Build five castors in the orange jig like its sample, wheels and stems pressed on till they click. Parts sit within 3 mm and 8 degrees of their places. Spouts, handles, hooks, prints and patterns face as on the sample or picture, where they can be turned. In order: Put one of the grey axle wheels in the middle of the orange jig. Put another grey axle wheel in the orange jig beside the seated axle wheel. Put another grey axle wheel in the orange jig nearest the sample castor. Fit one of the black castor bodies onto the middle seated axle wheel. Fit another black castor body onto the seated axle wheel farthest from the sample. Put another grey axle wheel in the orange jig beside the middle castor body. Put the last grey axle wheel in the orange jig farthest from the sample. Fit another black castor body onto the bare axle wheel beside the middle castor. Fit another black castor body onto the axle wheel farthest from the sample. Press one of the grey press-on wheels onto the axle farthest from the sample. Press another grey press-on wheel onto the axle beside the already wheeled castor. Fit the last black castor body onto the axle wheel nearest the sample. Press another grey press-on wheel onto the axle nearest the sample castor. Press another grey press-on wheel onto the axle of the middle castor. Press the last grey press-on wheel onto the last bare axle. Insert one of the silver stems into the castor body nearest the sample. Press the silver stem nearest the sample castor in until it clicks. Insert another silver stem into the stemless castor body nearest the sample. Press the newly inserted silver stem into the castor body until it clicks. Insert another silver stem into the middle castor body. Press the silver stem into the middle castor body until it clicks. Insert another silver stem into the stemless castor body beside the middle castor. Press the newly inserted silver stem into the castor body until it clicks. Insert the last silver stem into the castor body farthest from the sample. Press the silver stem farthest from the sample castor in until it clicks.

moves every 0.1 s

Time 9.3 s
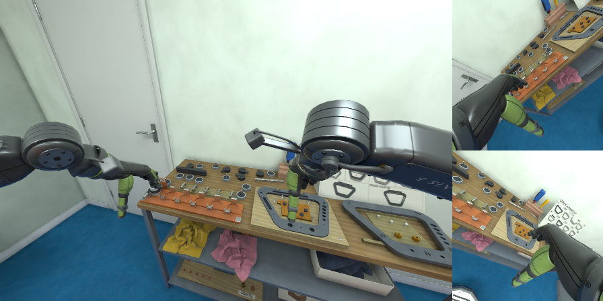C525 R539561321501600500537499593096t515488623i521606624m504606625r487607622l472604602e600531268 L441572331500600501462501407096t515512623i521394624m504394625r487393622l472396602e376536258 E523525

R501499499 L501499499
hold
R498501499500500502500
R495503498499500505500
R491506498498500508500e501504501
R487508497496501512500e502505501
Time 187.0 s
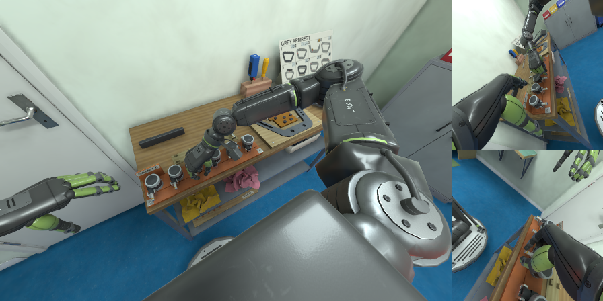C552 R477617319500600500413500451007t515531624i515562626m506543574r490540566l479539560e567545340 L423587279520595524440531426096t515512623i521394624m504394625r487393622l472396602e377553179 E470552

R501472530t500498500i500502500e506492498
R499479545 Le500496500
R500494552
R500503553
R500508553e486509504
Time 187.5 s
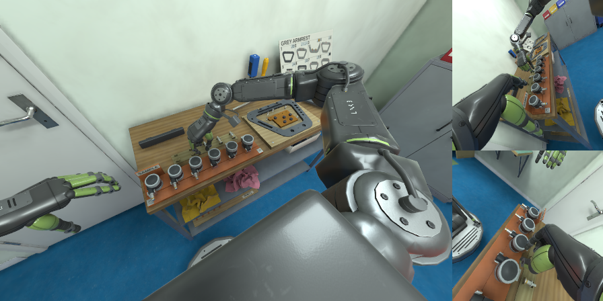C552 R476612344500600500413500451010t515529624i515564626m506544574r490540566l479539560e568548340 L423587279519595524440531426096t515512623i521394624m504394625r487393622l472396602e377554179 E470552

R500517548e482510505
R500520544
R500520533
R501516521
R501509510
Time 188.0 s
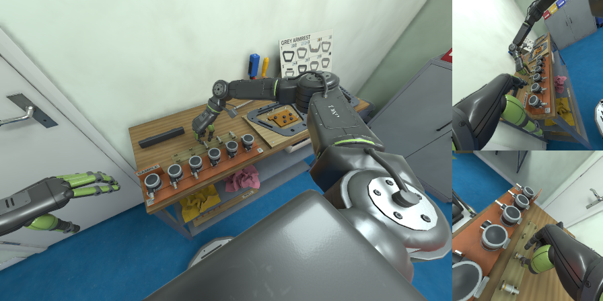C552 R476621362500600500413500451010t515529624i515564626m506544574r490540566l479539560e559554341 L423587278519595524440531426096t515512623i521394624m504394625r487393622l472396602e377554179 E470552

hold
hold
hold
hold
hold
R501510499500499500500
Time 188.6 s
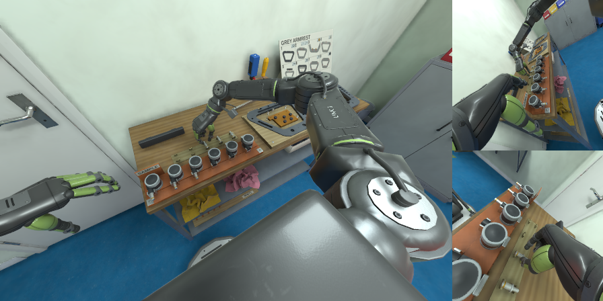C552 R476622363500600500413500451010t515529624i515564626m506544574r490540566l479539560e559554342 L423587278519595524440531426096t515512623i521394624m504394625r487393622l472396602e377554179 E470552

R501519499
R500518499
R500509500
R501503499
hold
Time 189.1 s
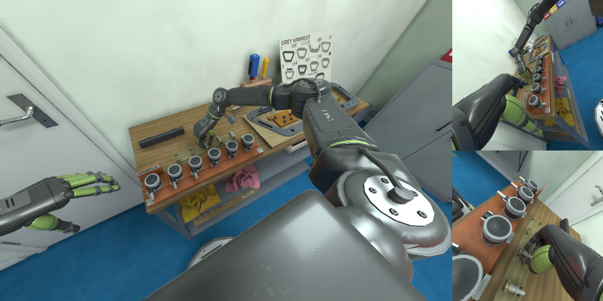C552 R476629363500600500413500451010t515529624i515564626m506544574r490540566l479539560e557558341 L423587278520595524440531426096t515512623i521394624m504394625r487393622l472396602e377554179 E470552

hold
Rt500505500i500494500
hold
Rt500505500i500493500
Rt500504500i501493500
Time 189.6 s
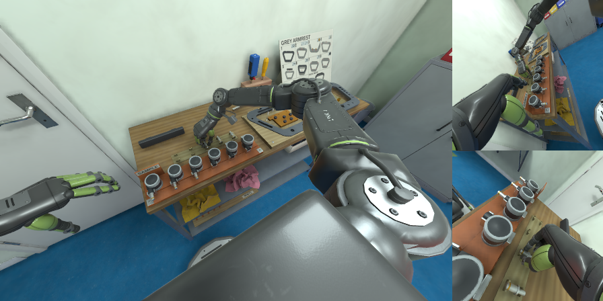C552 R476629362500600500413500451002t515534624i516559626m506543574r490540566l479539560e557558342 L423587278519595524440531426096t515512623i521394624m504394625r487393622l472396602e377554179 E470552

Rt500504500i501493500
Rt501502499i501496498
R501500500t501506498i502492497m500500499r500500499l500500499
Rt501511496i502488495m500500497r500500497l500500497
R501498500t501511496i502487495
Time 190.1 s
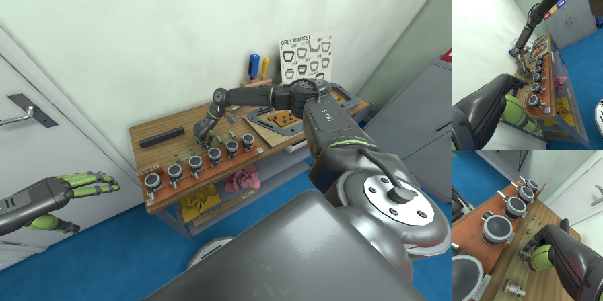C552 R476629363500600500413500451000t515535624i516556626m506544573r490540565l479539558e557558342 L423587278520595524440531426096t515512623i521394624m504394625r487393622l472396602e377554179 E470552

R501489499t501511496i502487495m500500497r500500497l501500497
R501478499t501511497m500500497r500500497l501501498e502488501
R502467497m500500497r500500497l501501498e507483500
R503460493m500500497r500500497l500500498e511479499
R507459484e517480498
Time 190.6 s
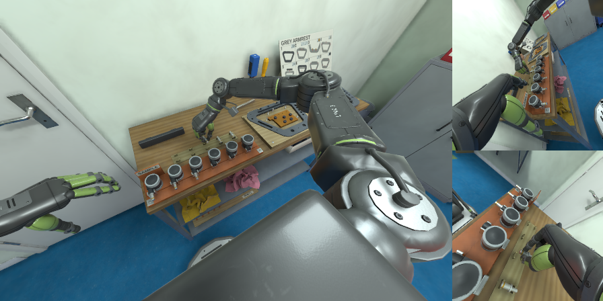C552 R477617361500600500413500451000t515535624i517555626m506544568r490540560l479540555e561552341 L423587278520595524440531426096t515512623i521394624m504394625r487393622l472396602e377554179 E470552

R511462475m500500497r500501497l500500498e524480494
R515470466e527482492
R518479460m500500497l500501498
R519491456m500501497r499501498
R519501456
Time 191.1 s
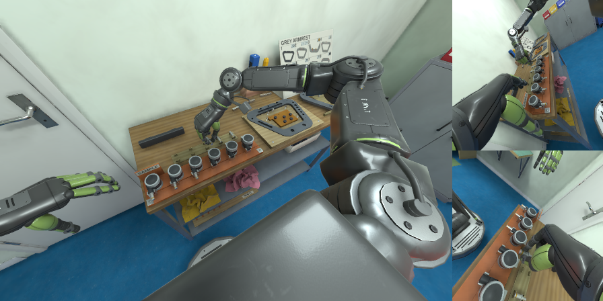C552 R484603343500600501413500451000t515535624i517555626m506544564r490541557l479541552e575544337 L423587278520595524440531426096t515512623i521394624m504394625r487393622l472396602e377554179 E470552

R518516459499501500500
R515527464t502512496i501488496r500502499l500501499e515506493
R511534474
R507535483
R505532490
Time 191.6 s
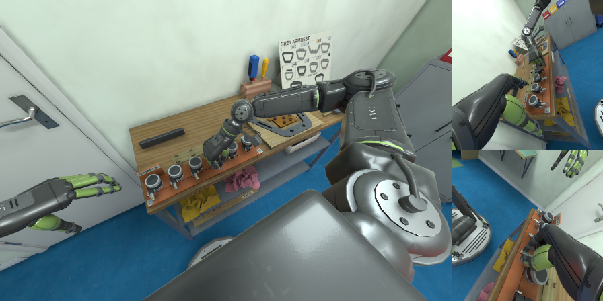C552 R491619327500600500413500451000t515536624i516556626m506545563r490543556l478542551e582549334 L423588279519595524440531426096t515512623i521394624m504394625r487393622l472396602e377554179 E470552

R502523495
R501511499
hold
hold
hold
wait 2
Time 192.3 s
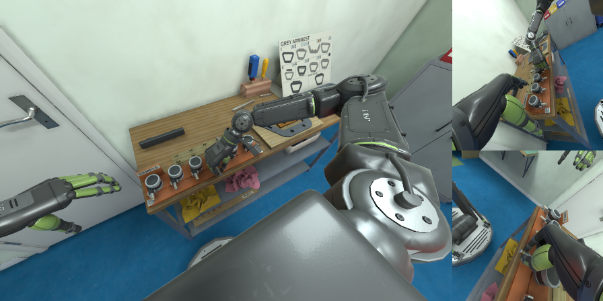C552 R492625326500600500413500451000t515536624i516556626m506545563r490543556l478542551e582552334 L423588279519595524440531426096t515512623i521394624m504394625r487393622l472396602e377554179 E470552

R500499499
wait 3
R500499501
R499499503
R498499504
R498499505
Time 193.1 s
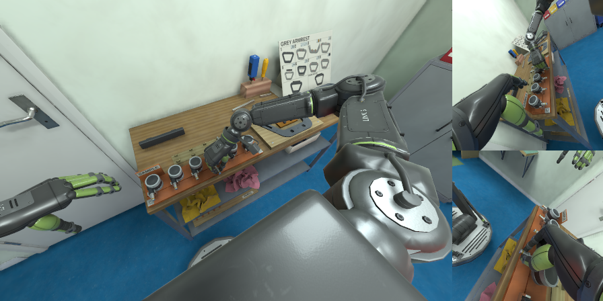C552 R491625328500600500413500451000t515536624i516556626m506545563r490543556l478542551e581552335 L423588279519595524440531426096t515512623i521394624m504394625r487393622l472396602e377554179 E470552

R498499505
R498499505
hold
R500499500
R500499499
hold
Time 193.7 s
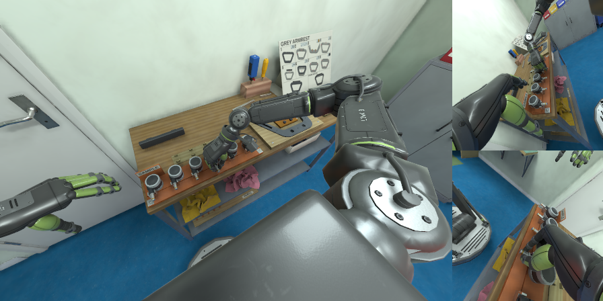C552 R490625329500600500413500451000t515536624i516556626m506545563r490543556l478542551e580553335 L423588279519595524440531426096t515512623i521394624m504394625r487393622l472396602e377554179 E470552

R500499500
R499499503
R497499506t502509498i502490497
Rt501503499i501497499
Rt500499500i500501500
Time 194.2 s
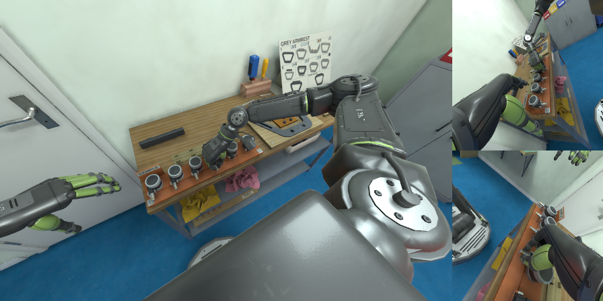C552 R489625331500600500413500451000t515535624i516556626m506545563r490543556l478542551e579553336 L423588279519595524440531426096t515512623i521394624m504394625r487393622l472396602e377554179 E470552

Rt499497500i499503500
Rt500496500i499504500
hold
Rt500499500i499504500m500500502r500499502l500499501
Rt500501500m500497504r500497503l501497503
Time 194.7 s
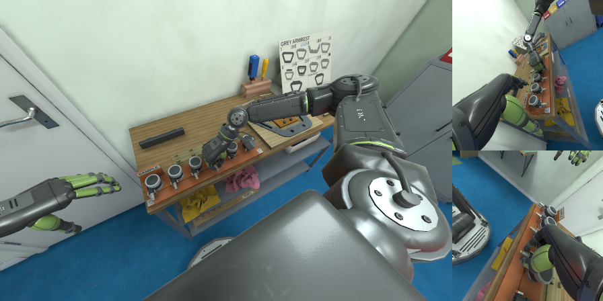C552 R489625331500600500413500451007t515531624i515561626m506545563r490543556l478542551e579553336 L423588279519595524440531426096t515512623i521394624m504394625r487393622l472396602e377554179 E470552

Rt500501500i500501499m500499507r500498506l500499504
Rm500500504r500499504l500499503
R501499498m500500503l500499505
R505499493m500500502r500500502e503496499
R508499487m500500502l501500504
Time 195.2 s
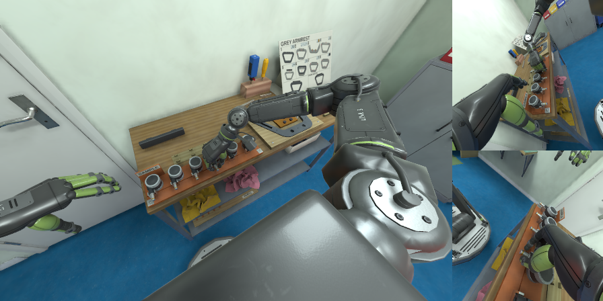C552 R489625331500600500413500451006t515532624i515562625m507543569r490541561l478539557e579552335 L423588279519595524440531426096t515512623i521394624m504394625r487393622l472396602e377554179 E470552

R511499488m500500502r500500502l501500502
R511499493m500500502r500500502
R510500499m500500502r500500502
R508500503m500500502r500500502
R502499508
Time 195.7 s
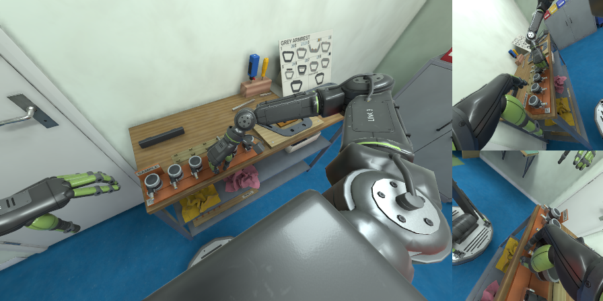C552 R494625328500600500413500451006t515532624i515562625m507543573r490540565l479539559e584551333 L423587279519595524440531426096t515512623i521394624m504394625r487393622l472396602e377554179 E470552

R497499511m500501502
R494500511
R493500513
R493499516
R493500517
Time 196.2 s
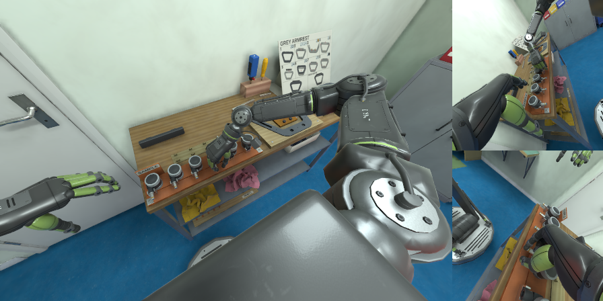C552 R492625332501600498413500450006t515532624i518562625m507544575r490540566l479539559e581552336 L423587279519595524440531427096t515512623i521394624m504394625r487393622l472396602e376554181 E470552

Ri497500500
R494500516i496500500
hold
Ri495500500
R495499514
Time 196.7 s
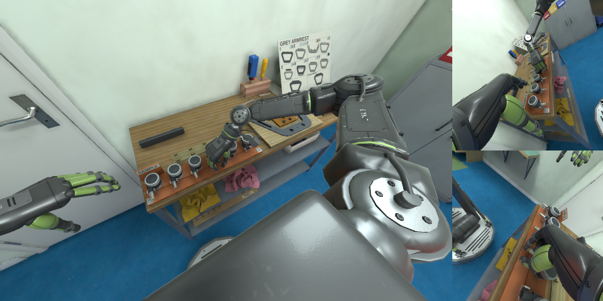C552 R492625332502600498414500449006t515532624i518561625m507544575r490540566l479539559e579552337 L423587279519595524440531427096t515512623i521394624m504394625r487393622l472396602e376554181 E470552

R500499505i495501500
R505499495e512495494
R506498493i496501500e512495494
R505495494e508495496
R503486496i499500500
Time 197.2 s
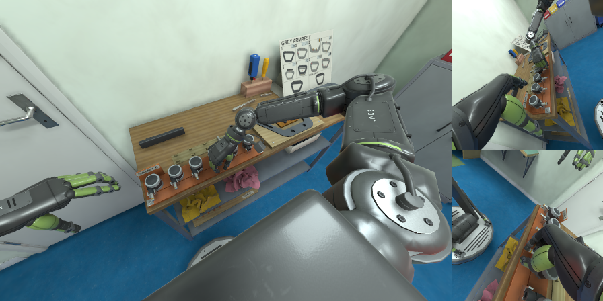C552 R495624328500600500413500451007t515532624i515563626m507544575r490540566l479539559e585551332 L423587278520595524440531426096t515512623i521394624m504394625r487393622l472396602e377554179 E470552

R501476501i500499499
R499471514
R498471529t500498500i500502500
R497480542
R496492550t500498500
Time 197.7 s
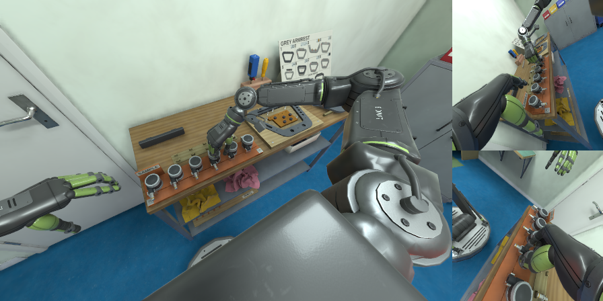C552 R494611340500600500413500451008t515531624i515563626m507544575r490540566l479539559e584548333 L423587279519595524440531426096t515512623i521394624m504394625r487393622l472396602e377554180 E470552

R496503551i500501500e478502511
R497510551e475504512
R497516547e473509511
R497520542e473513510
R499520531e478511507
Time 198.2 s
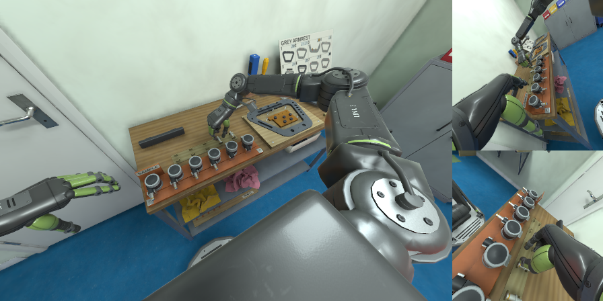C552 R492617365500600499413500451009t515530624i515564626m507544575r490540566l479539559e570551339 L423587279519595524440531426096t515512623i521394624m504394625r487393622l472396602e377554179 E470552

R500516520501499500500
R500509510
hold
hold
hold
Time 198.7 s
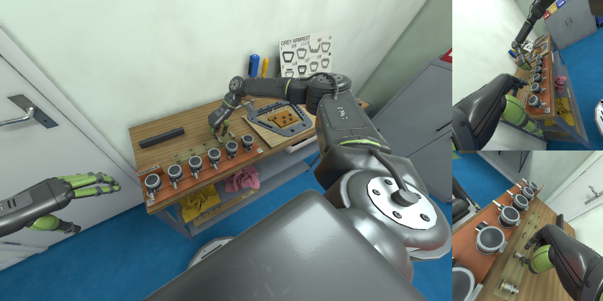C552 R491622371500600500413500450009t515530624i515564626m507544575r490540566l479539559e566554340 L423587278519595524440531426096t515512623i521394624m504394625r487393622l472396602e377554179 E470552

R500509499
R500519499
R500518499
R501510499
R501503499
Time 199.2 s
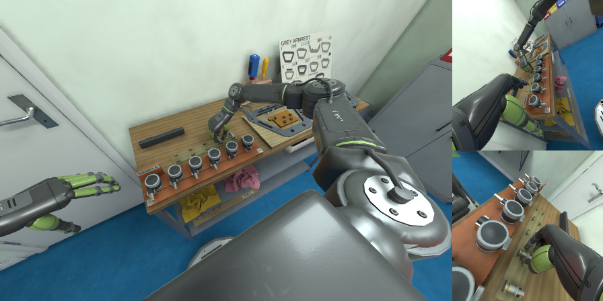C552 R491629371500600500413500450009t515530624i515564626m507544575r490540566l479539559e565558340 L423587278519595524440531426096t515512623i521394624m504394625r487393622l472396602e377554179 E470552

hold
Rt500505500i500495500
hold
Rt500505500i501494500
Rt500504500i501494500
